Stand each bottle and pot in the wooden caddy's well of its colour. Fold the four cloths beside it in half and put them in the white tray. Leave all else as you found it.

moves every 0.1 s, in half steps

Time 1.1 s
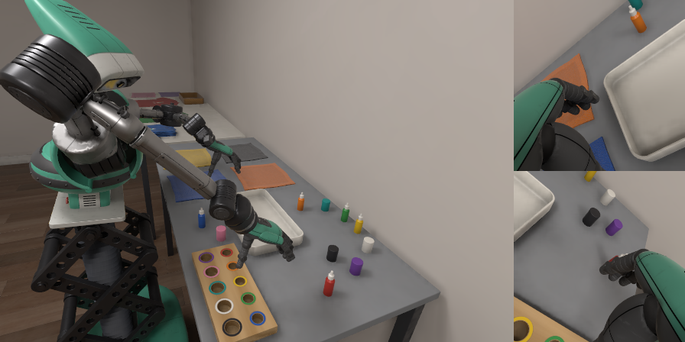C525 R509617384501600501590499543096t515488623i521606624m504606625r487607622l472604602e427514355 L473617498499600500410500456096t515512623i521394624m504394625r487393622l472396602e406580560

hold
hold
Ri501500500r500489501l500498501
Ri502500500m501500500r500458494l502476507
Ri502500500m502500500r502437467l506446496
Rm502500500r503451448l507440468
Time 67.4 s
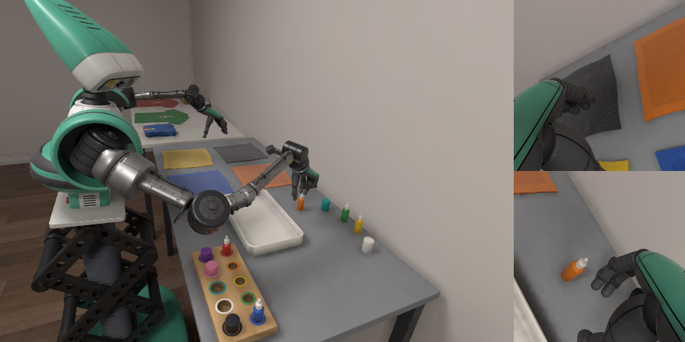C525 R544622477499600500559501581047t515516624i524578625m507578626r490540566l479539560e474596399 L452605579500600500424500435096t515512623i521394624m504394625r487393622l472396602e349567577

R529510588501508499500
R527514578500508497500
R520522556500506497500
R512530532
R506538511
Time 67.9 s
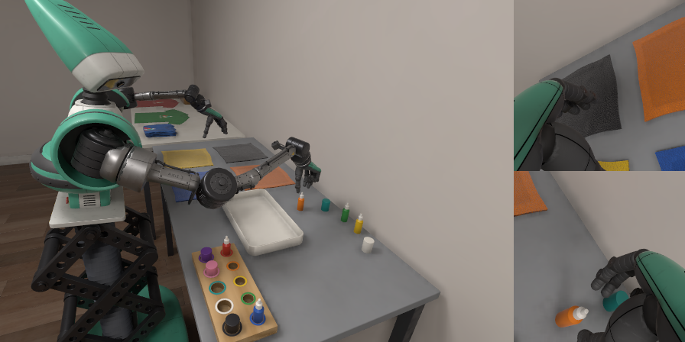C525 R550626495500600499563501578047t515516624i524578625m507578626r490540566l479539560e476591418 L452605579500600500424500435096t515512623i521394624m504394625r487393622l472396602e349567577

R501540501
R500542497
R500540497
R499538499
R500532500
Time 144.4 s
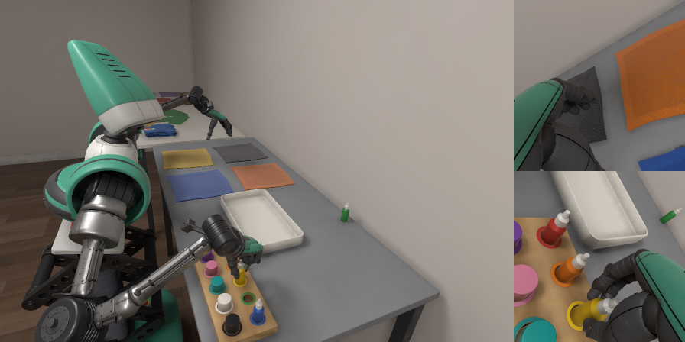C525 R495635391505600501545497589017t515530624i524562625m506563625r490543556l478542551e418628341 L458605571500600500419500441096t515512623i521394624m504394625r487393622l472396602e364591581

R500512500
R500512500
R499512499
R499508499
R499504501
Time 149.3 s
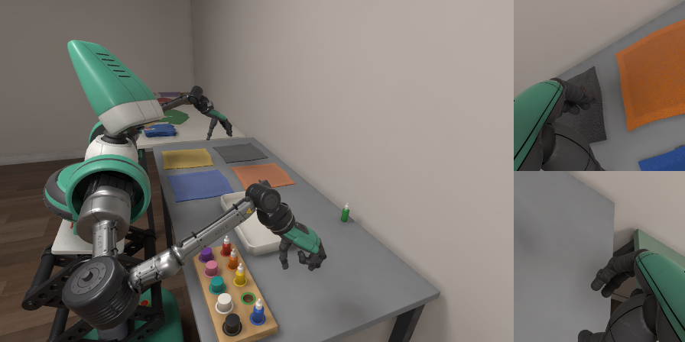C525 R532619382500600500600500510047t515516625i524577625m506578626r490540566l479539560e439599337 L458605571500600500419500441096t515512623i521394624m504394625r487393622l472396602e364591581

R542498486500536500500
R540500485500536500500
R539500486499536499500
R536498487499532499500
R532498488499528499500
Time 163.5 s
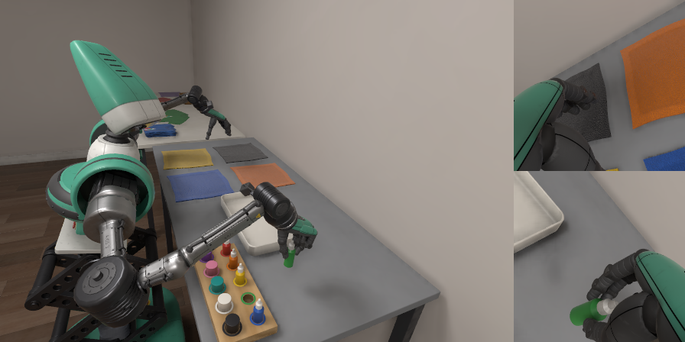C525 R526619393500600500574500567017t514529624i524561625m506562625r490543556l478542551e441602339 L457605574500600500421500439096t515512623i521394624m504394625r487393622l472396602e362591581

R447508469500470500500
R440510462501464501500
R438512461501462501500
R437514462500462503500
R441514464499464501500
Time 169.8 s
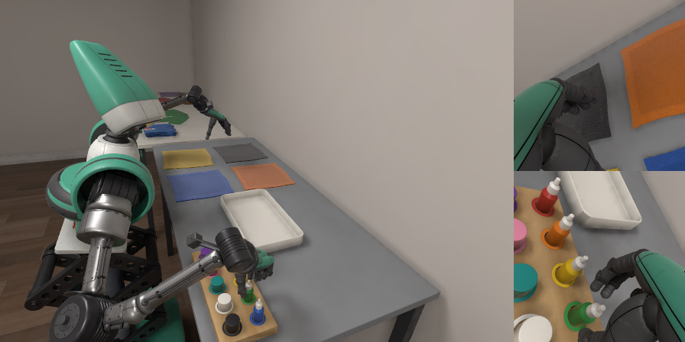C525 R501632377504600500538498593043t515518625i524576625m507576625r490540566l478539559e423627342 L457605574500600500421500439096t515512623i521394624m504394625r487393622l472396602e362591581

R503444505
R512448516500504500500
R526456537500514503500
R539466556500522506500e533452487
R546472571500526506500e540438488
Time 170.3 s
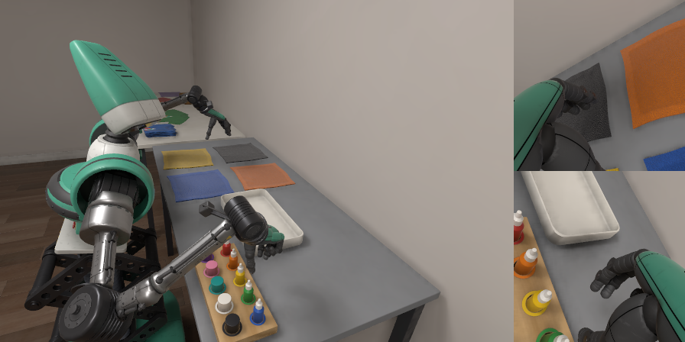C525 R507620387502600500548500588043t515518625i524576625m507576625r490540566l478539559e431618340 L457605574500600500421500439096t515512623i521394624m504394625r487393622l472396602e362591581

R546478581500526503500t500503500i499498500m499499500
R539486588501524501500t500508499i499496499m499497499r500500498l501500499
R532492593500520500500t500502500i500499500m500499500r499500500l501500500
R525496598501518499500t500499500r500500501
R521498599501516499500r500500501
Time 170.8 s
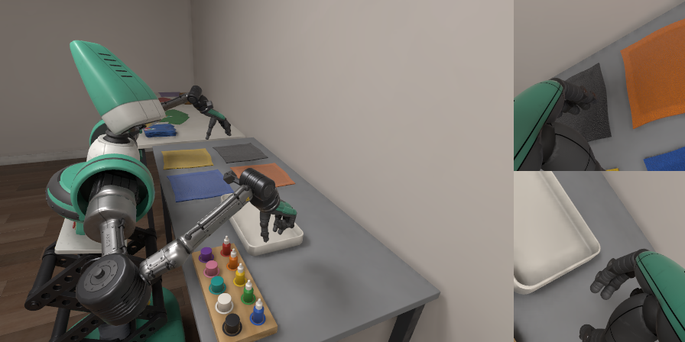C525 R516617411499600499564501577038t515521624i524574625m506575625r490540566l479539559e442600340 L457605574500600500421500439096t515512623i521394624m504394625r487393622l472396602e362591581

R521498599501516499500t500498500
R521498599503516497500
R521498599503518497500
R521498599501518499500e553410555
R523500598501516499500e555418568
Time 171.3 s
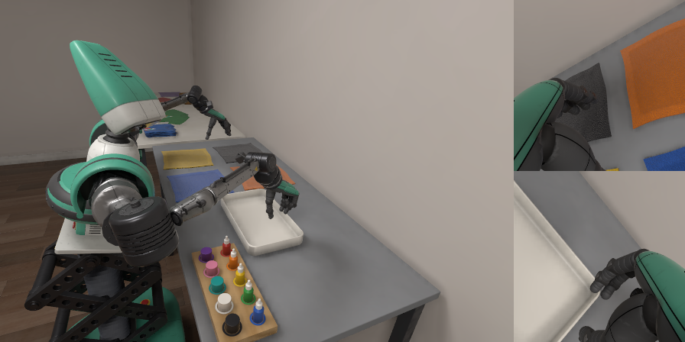C525 R521616437499600499575501566040t515520624i524574625m506575625r490540566l479539559e455575349 L457605574500600500421500439096t515512623i521394624m504394625r487393622l472396602e362591581

R521500594501514499500e548430570
R518498585503514497500e541442569
R512498567501512499500t500501500i500499500m500499500e530460556
R510498543501508499500
R506500524
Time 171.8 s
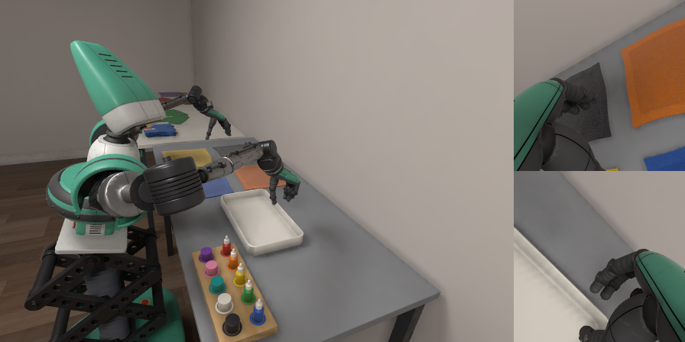C525 R525616455499600500581501559038t515520624i524573625m506574625r490540566l479539559e464561366 L457605574500600500421500439096t515512623i521394624m504394625r487393622l472396602e362591581

hold
hold
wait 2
R500500500
L500502500
R500502500e500490503 Le494488497
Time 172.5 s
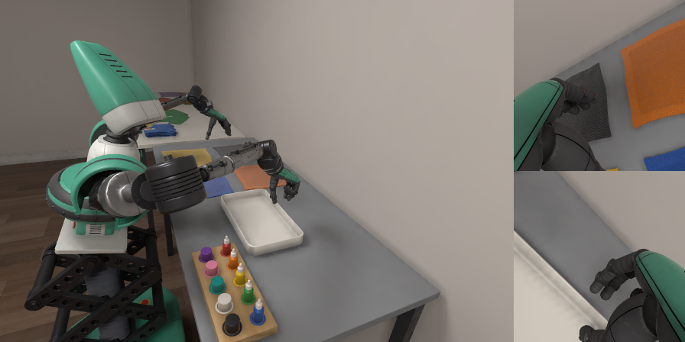C525 R525616456500600500581500559038t515520624i524573625m506574625r490540566l479539559e465561366 L457605574500600500421500439096t515512623i521394624m504394625r487393622l472396602e362591581

Re500480503 Le490480496
Re500472506 Le486472495
R499502499e499470507 L499504499e486470495
Re499466507 Le486468495
Re500464508 Le486464495
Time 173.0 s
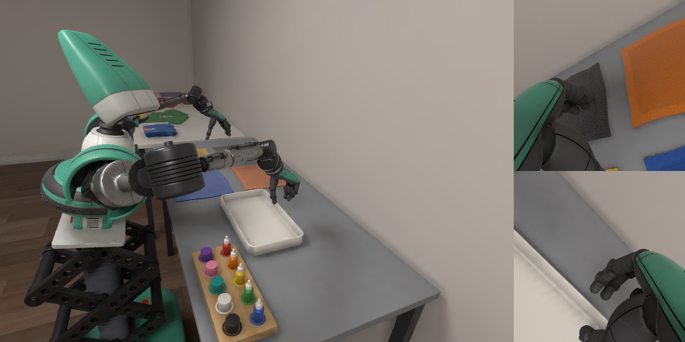C525 R525617456499600500581500559038t515520624i524573625m506574625r490540566l479539559e465554368 L456605574500600500421500439096t515512623i521394624m504394625r487393622l472396602e359584580

R500500500e499460510 Le484458494
Re501464511 L499500499e486462495
Re500466508 Le488466495
Re502464510 Le488464495
R499500499e502462513 Le488460495
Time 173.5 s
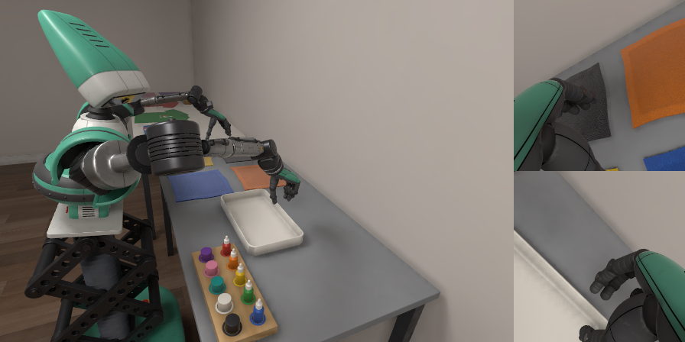C525 R525616456499600500581500559038t515520624i524573625m506574625r490540566l479539559e465544371 L457605574500600500421500439096t515512623i521394624m504394625r487393622l472396602e355574579

Re501466511 Le491462495
R499498499e502474510 L499500499e493472496
Re502480507 L500498500e494480497
Le496484499
L500498500
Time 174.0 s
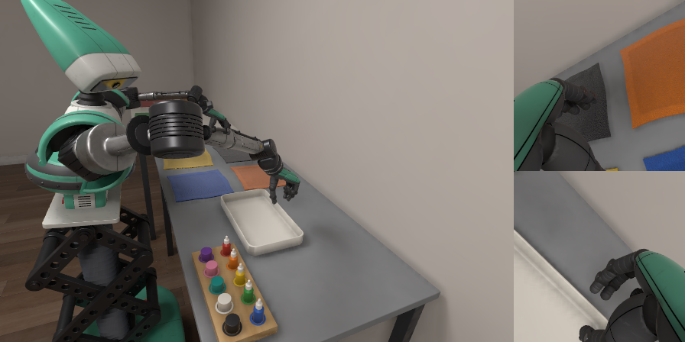C525 R525616456500600500581500559038t515520624i524573625m506574625r490540566l479539559e465537373 L457605574500600500421500439096t515512623i521394624m504394625r487393622l472396602e354567578

hold
hold
hold
hold
hold
hold
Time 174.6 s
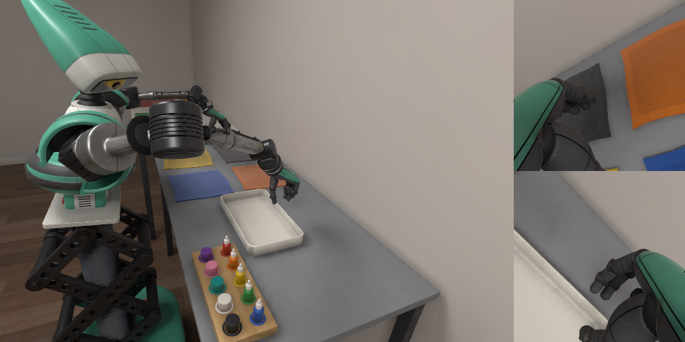C525 R525616456500600500581500559038t515520624i524573625m506574625r490540566l479539559e465537373 L457605574500600500421500439096t515512623i521394624m504394625r487393622l472396602e354567578

L504498496 B500502500
L508498488 B500504501
L512500484500502500500 B499507503
L514500481 B499509505
L517498475499502499500 B499511505
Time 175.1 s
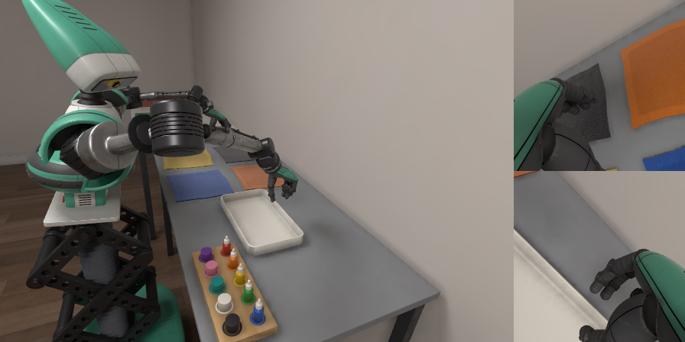C525 R523616460500600500580500559038t515520624i524573625m506574625r490540566l479539559e464537376 L457605574500600500421500439096t515512623i521394624m504394625r487393622l472396602e355568580

L520498469499502499500 B499513506
L524500465500504500500 B498515507
L525500466 B498515507
L524498468500502500500 B499515507
L524498465500504500500 B499515507
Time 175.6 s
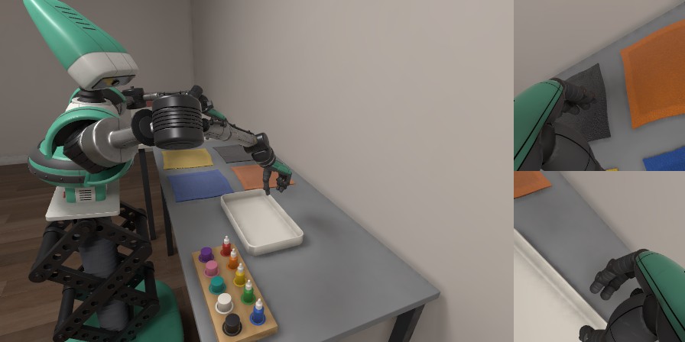C525 R519616471500600500579500561038t515520624i524573625m506574625r490540566l479539559e463537385 L457605574500600500421500439096t515512623i521394624m504394625r487393622l472396602e357569586

L524498468 B499514507
L520498472500502500500 B499512506
L516498474500502500500 B499510505
L513498479 B499508504
L509498487 B499506503
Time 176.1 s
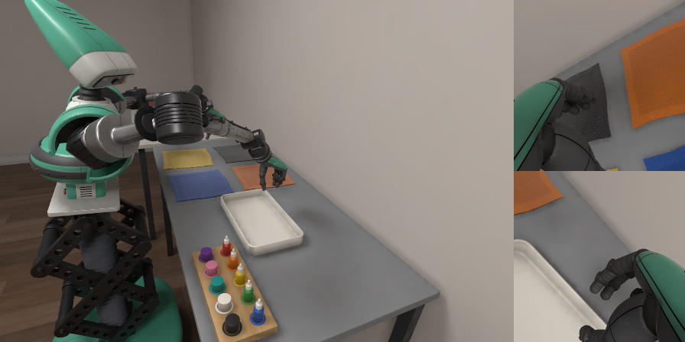C525 R516616478500600500578500563038t515520624i524573625m506574625r490540566l479539559e461537392 L457605574500600500421500439096t515512623i521394624m504394625r487393622l472396602e359571591

L505498491
hold
hold
hold
L499500501
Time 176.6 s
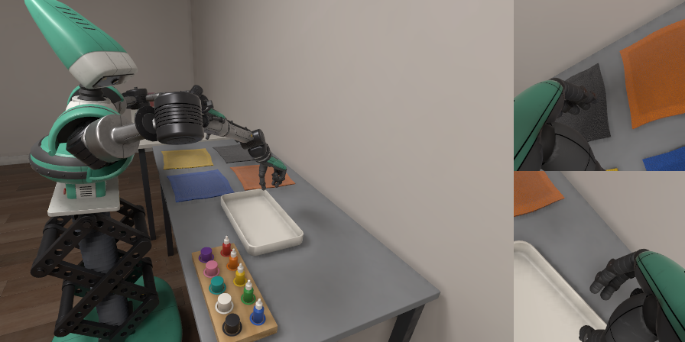C525 R516616479500600500578500563038t515520624i524573625m506574625r490540566l479539559e461537393 L457605574500600500421500439096t515512623i521394624m504394625r487393622l472396602e359571591

R499498501
hold
hold
hold
hold
Li501500500r500511501l500502501
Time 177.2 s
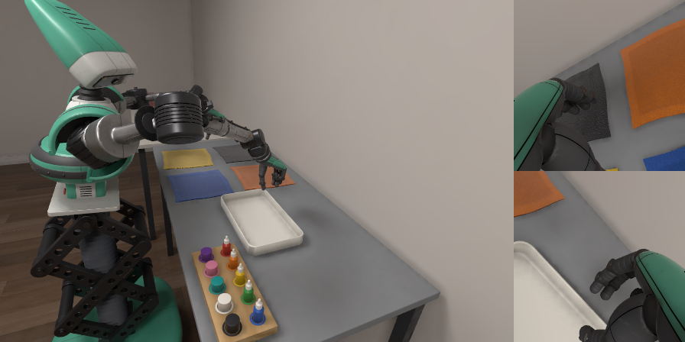C525 R516616479500600500578500563038t515520624i524573625m506574625r490540566l479539559e461537393 L457605574500600500421500439096t515512623i521394624m504394625r488394622l472396602e359571591

Li502500500m501500500r500542494l502524507
Li502500500m502500500r502563467l506554496
Lr503549448l507560468
Lr502522458l505537455
Lr501503481l501510466
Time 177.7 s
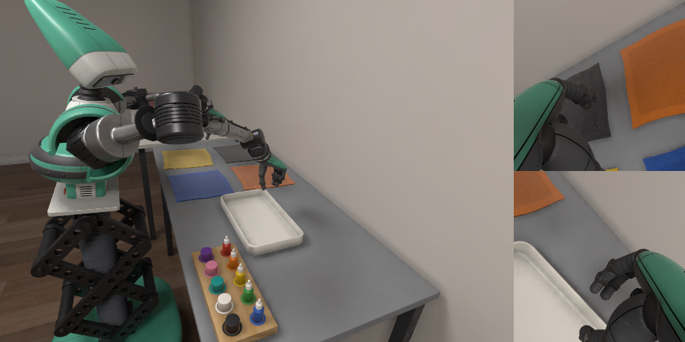C525 R516616479500600500578500563038t515520624i524573625m506574625r490540566l479539559e461537393 L457605574500600500421500439096t515512623i523394624m506394625r490460572l479462570e359571591

Ll500500486
Lr500500498l500498495
R500498500 L504502501500502500500r500499496l501499497
R500496500 L509504505500504500500i501502501r500499496
R499492501 L519510509500508500500t500499500i500503501
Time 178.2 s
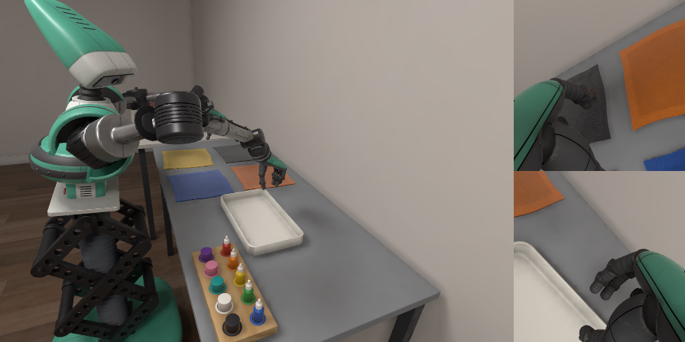C525 R516616479500600500578500563038t515520624i524573625m506574625r490540566l479539559e461537393 L458605575500600500420500441096t515512623i524395625m506394625r490460567l479461560e359571591

R499488504 L529516513500512500500t500491503i500507502m500505501r500500498l500500498
R499484507 L536522516500514500500t500498501i500503501m500503500r500500499l500500499
R499482507500502500500 L541524518500516500500t500495501i500503500m500505500
R499482504 L542524519501518499500t500496500i500502500m500504500
R499484504 L542522519501518499500t500495500i500503499m500505500l500500501
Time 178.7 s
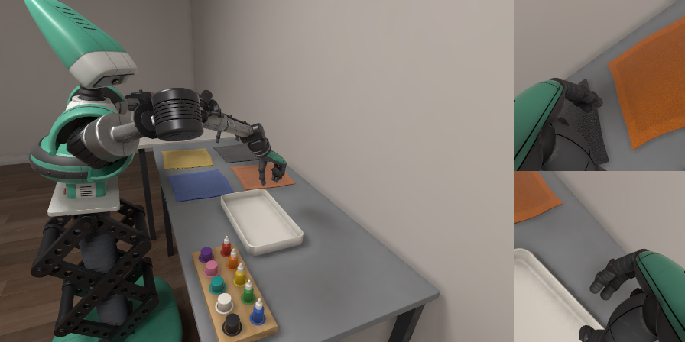C525 R516612480500600500578500562038t515520624i524573625m506574625r490540566l479539559e460535393 L468612579499600500412499453088t515504625i523402626m506400626r490460566l479461559e364573590

R499484504 L541522520501516499500t500496500i500503500m500504500
R497482506 L539524519501516499500t500496500i500503500m500505500
R497482506500502500500 L539524519500516497500t500496500i500504500m500504500
R499482504 L541522520499516499500t500495500m500505500
R499484504 L542522519500516500500t500496500i500508500m500505500
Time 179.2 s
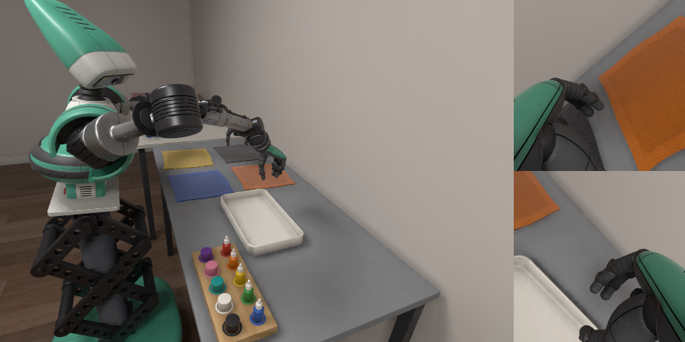C525 R515607482500600500579500562038t515520624i524573625m506574625r490540566l479539559e460534394 L479618585499600499406499467075t515497625i523408626m506408626r490460566l479461560e371576588

R499484504 L542522519501516499500t500496500i500504500m500505500
R499484504 L538522518501516499500t500496500i500503500m500505500e529502488
R499486504 L534518517501514499500t500496500i500503500m501505500
R499488504 L526512513501510499500t500496500m501505500
R499492501 L517508508501506499500t500496500i500503500m500505500
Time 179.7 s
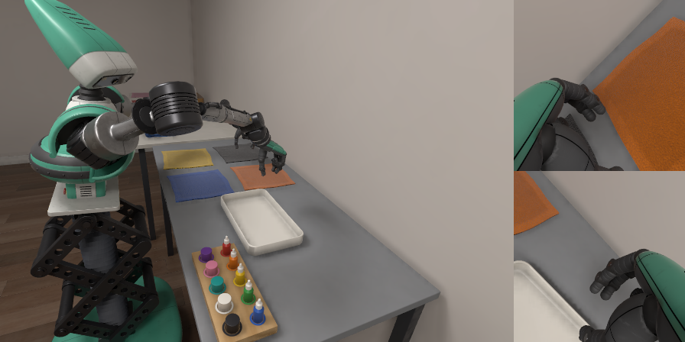C525 R515604483500600500579500562038t515520624i524573625m506574625r490540566l479539559e459533394 L488623589499600500402500479062t515492625i523414626m507415626r490460566l479461560e379578585

R499496501 L509504505501504499500t500496500i500504500m500503500
R499498501500502500500 Lt500492500m500504499r500500499l500500499
Lt501482498i500509499m500509498r500500497l500500497
Lt500498500i500501500m500501500r500500501l500501500
Lt499506500i500498500m500496501l500500501
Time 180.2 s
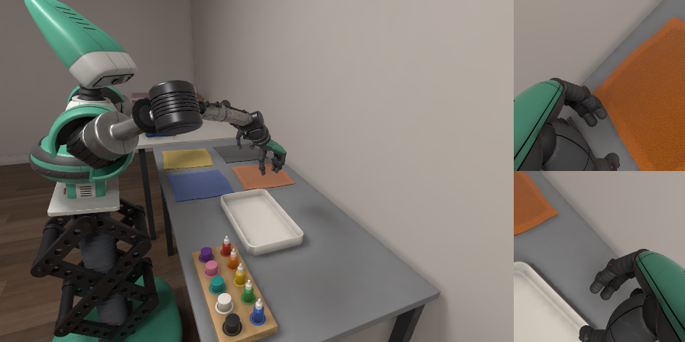C525 R515604483500600500579500561038t515520624i524573625m506574625r490540566l479539559e459532395 L488624590500600501402500480045t516481624i523420625m506422625r490460565l479461559e380578584

Lr500500502
R500498497
R504496490500502500500 Lt500502500
R507492480503508500500
R510486468504512501500
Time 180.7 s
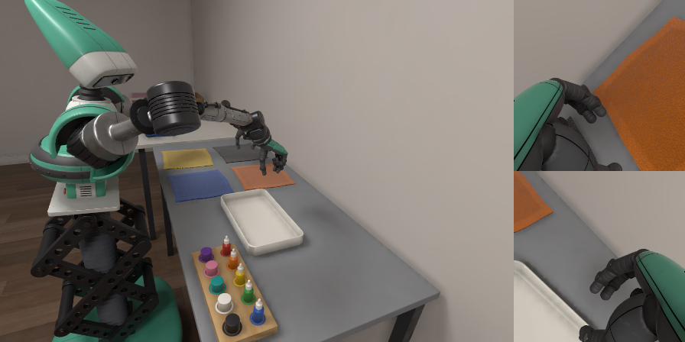C525 R516603480500600501582499558038t515520624i524573625m506574625r490540566l479539559e458532393 L488624590500600501402500480056t515488624i523418626m506417626r490460566l478461560e380578584

R515482457506516503500
R517480445509522502500
R518478435512526505500
R514476430515528508500
R511478424516532509500
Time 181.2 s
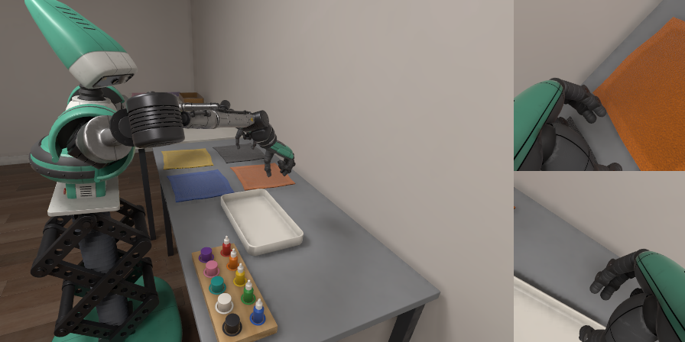C525 R520597465496599513592499539038t515520624i524573625m506574625r490540566l479539559e453535381 L488624590500600501402500480056t515488624i523418626m506417626r490460566l478461560e380578584

R507480420519534509500e463524440
R501484421522536512500e458530439
R493490427526536516500
R489496434529536518500
R488502438531534520500e460570448
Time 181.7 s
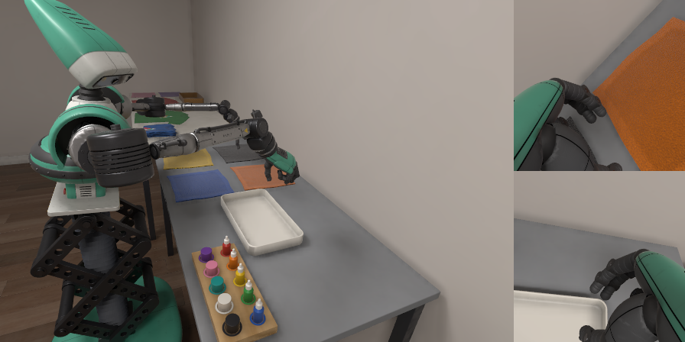C525 R520594446491592538600506507038t515520624i524573625m506574625r490540566l479539559e443547364 L488624590500600501402500480056t515488624i523418626m506417626r490460566l478461560e380578584

R494512441529530518500e464580457
R504524442525524514500e471588469
R514538445516518509500e478586480
R519550461512510505500e488586495 Le499506501
R519556485509502505500e502592510
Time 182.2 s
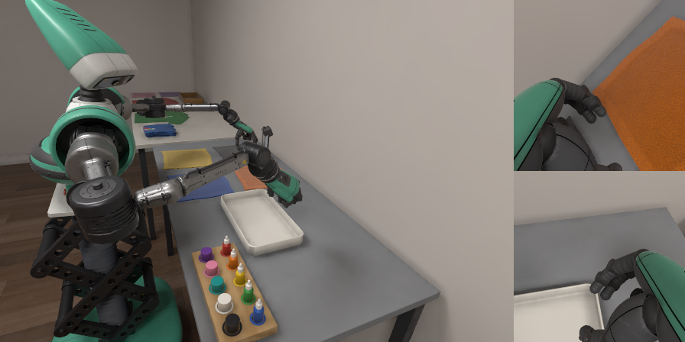C525 R523602433490583556598517492038t515520624i524573625m506574625r490540566l479539559e436570356 L488624590500600501402500480056t515488624i523418626m506417626r490460566l478461560e380579585

R517556517509496505500e517588526
R510562543506490505500e525586538
R505554569504484504500e533580551
R503544596503480503500e543570563
R500532618500476500500e551556572
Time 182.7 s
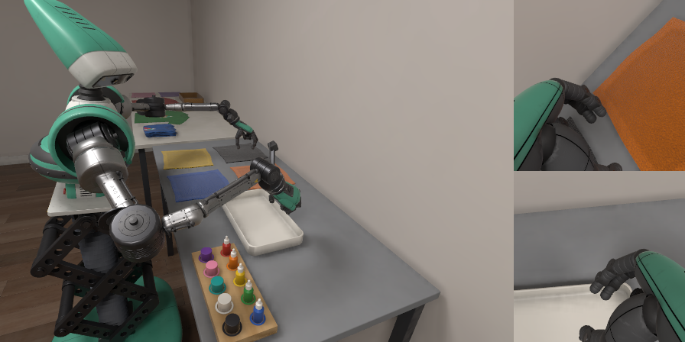C525 R524615447480579558598521504038t515520624i524573625m506574625r490540566l479539559e443591368 L488623590500600501402500480056t515488624i523418626m506417626r490460566l478461560e380578584

R495524629497472497500e554542581 L500500500
R492514632494470495500e556526585
R492508629488472492500e556512588
R490504625484474488500e553500590
R488496621481474486500e549488589
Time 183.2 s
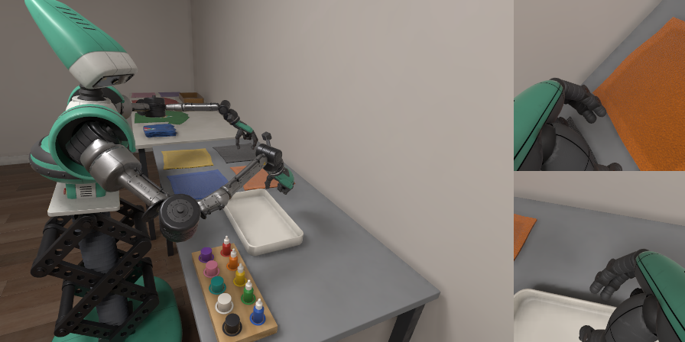C525 R521620485471586541594517530038t515520624i524573625m506574625r490540566l479539559e457598391 L488623590500600501402500480056t515488624i523418626m506417626r490460566l478461560e380578584

R487488614479474484500e544478585
R486482603479476481500e540470581
R487476593479478479500e533464575
R486472582477480477500e525462571
R487472569477484477500e521462564
